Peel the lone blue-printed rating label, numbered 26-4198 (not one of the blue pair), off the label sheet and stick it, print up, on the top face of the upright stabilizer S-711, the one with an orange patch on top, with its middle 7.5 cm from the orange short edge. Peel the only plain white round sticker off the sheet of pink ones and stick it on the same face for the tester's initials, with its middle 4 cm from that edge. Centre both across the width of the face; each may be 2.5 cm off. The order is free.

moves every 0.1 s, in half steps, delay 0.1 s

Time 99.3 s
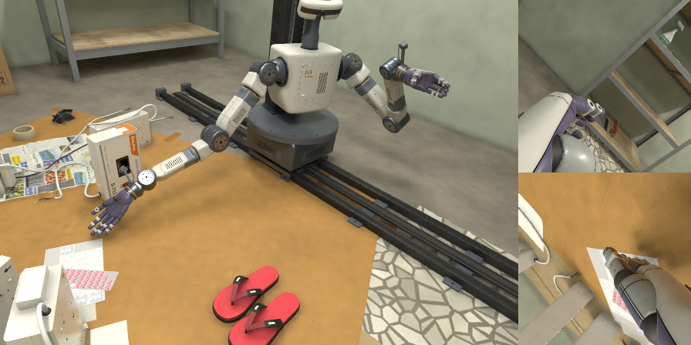C533 R368706483450475417461592495029t556604574i526641600m504653602r483642601l460621588e466670570 L659593550483507402402504517096t515512623i521394624m504394625r487393622l472396602e675662629

R491510504503502500500
hold
hold
R500500500
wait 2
R500502500
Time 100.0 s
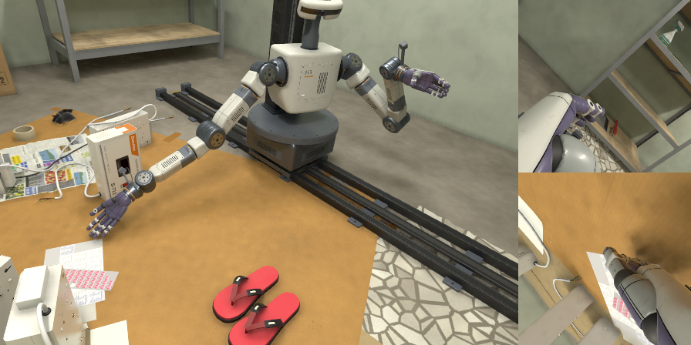C533 R367708484449476417461592497029t556604574i526641600m504653602r483642601l460621588e462667570 L659593550483507402402504517096t515512623i521394624m504394625r487393622l472396602e675662629

R500506500
R500508500
R500510500
R498512501
R497512500e492476479 Le501500502
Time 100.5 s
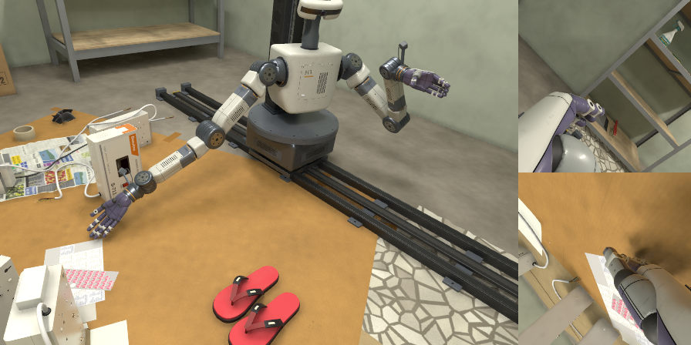C533 R367709484449476417461592497029t556604574i526641600m504653602r483642601l460621588e461666569 L659593550483507402402504517096t515512623i521394624m504394625r487393622l472396602e675662629

R498514501e486462473
R500510500e478452479
R506514498e476462490
R505506497
R500500500500500500500m498502498r499504495e508512501
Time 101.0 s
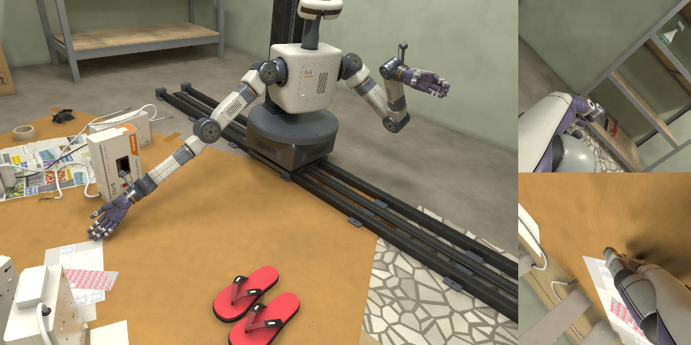C533 R366712485449475418461592497027t556604574i526642600m505651605r483642602l460621588e458659565 L659593550483507402402504517096t515512623i521394624m504394625r487393622l472396602e675662629

Rm497503497
Rr499504495
Rm498504496r499504494
Rm498504496
Rm498504495r500503494l500502497
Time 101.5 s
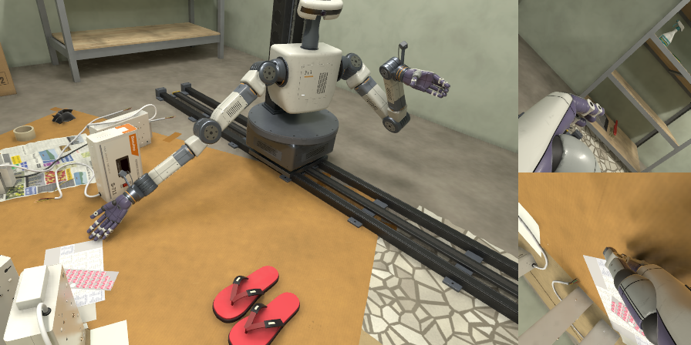C533 R366712484449475418461592496028t556604574i526642599m505652604r482643601l460621587e459660565 L659593550483507402402504517096t515512623i521394624m504394625r487393622l472396602e675662629

Rm499505493r500500499
R504506499m499504495r500499500
R505506497r500499500
R508506494m498505494r500504495
R509508496
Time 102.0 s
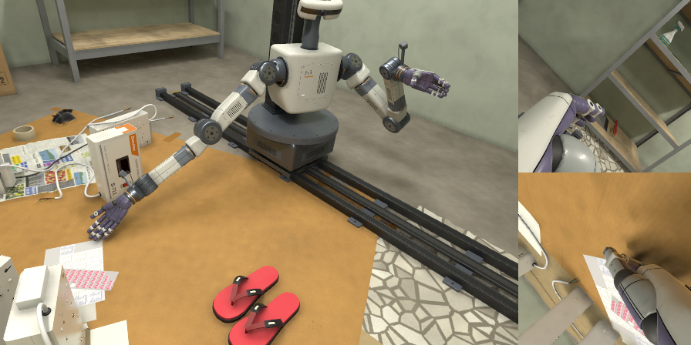C533 R367711484449475418460592496028t556604574i526642599m506652604r483640604l461621588e459660565 L659593550483507402402504517096t515512623i521394624m504394625r487393622l472396602e675662629

R512508499m496504494
R514506500m495505493
R518506497m494505493
R521506495m494505492
R525506494m494505491e519532523
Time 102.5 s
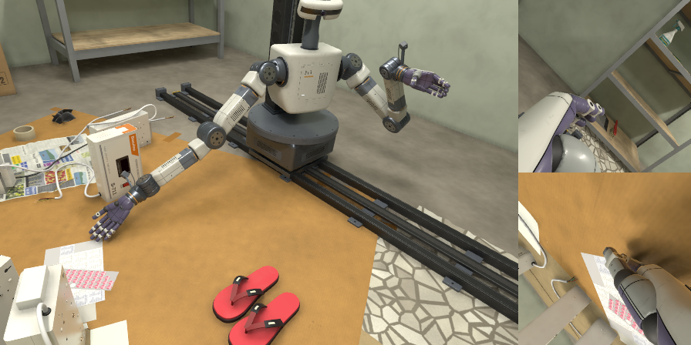C533 R369712483449475418460592497028t556604574i526642599m506652605r483642601l461621588e463666567 L659593550483507402402504517096t515512623i521394624m504394625r487393622l472396602e675662629

R531504493m494506491e527534518
R533504491m494506490e541532503
R533504494m495506489e549528490
R532506497m496507488e548524485
R526508499m496507487e539518490
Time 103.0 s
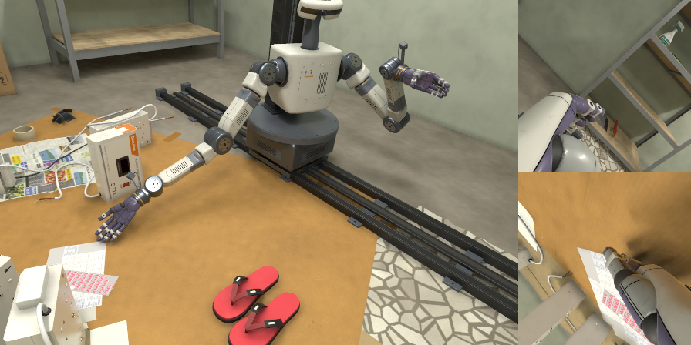C533 R375711482449475418460592497029t556604574i526642599m504652604r483642601l461621588e471673569 L659593550483507402402504517096t515512623i521394624m504394625r487393622l472396602e675662629

R516508498m496506488
Rm496507489
Rm496506491
Rm496507493
hold
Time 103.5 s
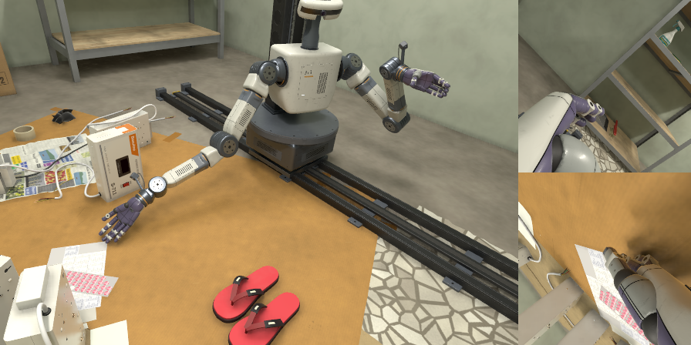C533 R378711482449474418460592496029t556604574i526642599m504653598r483642601l461621587e476675568 L659593550483507402402504517096t515512623i521394624m504394625r487393622l472396602e675662629

Rm496506494
Rm497506494
Ri501502497
Rm497507493
Rm497507493
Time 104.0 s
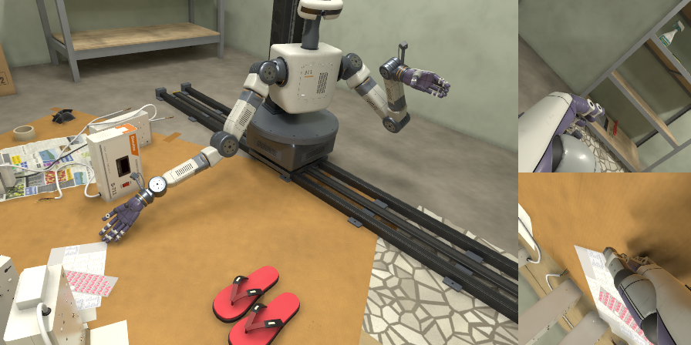C533 R378711482449475418460592497028t556604574i526642599m504652601r483642601l461622587e476675567 L659593550483507402402504517096t515512623i521394624m504394625r487393622l472396602e675662629

R504506499m497506494
R503498500
R502492503500496500500m498506494
R498492504502486503500m498506493l499503497
R495498503507474507500m499505493
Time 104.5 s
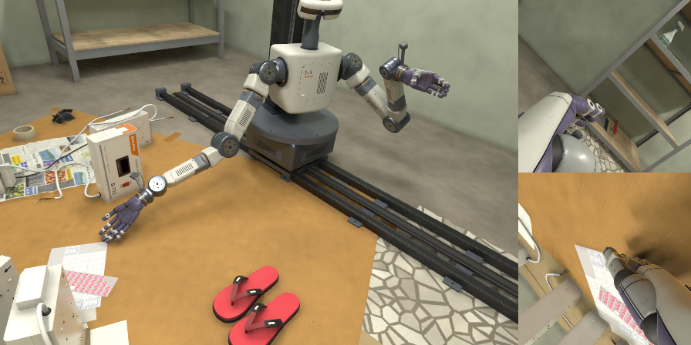C533 R378711482449475417461592497029t556604574i527641600m503654601r483642601l461622587e477676567 L659593550483507402402504517096t515512623i521394624m504394625r487393622l472396602e676662629

R492502503510468510500m500505493
R492504503510468510500m501503495l500499500
R491502501512468511500m502503495r500499500
R493504500510470510500m502504494r499503496
R494506502506482508500m501503496
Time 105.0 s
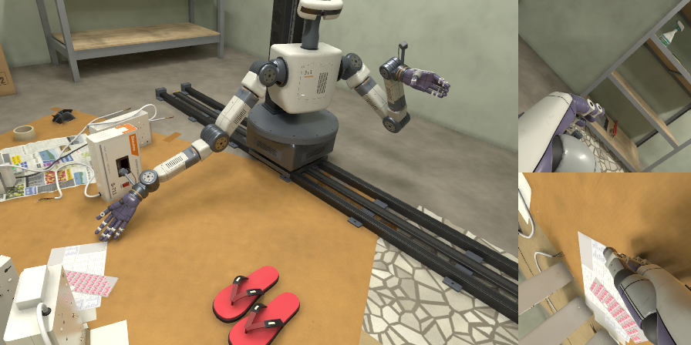C533 R377711482473479406455589493030t556604574i527641600m503656598r483641602l460623585e464672576 L659593550483507402402504517096t515512623i521394624m504394625r487393622l472396602e676662629

R498512501502492503500m501503497
R502516499m501501498
R502514499m500501499r500503496
R503512500m498501499
hold
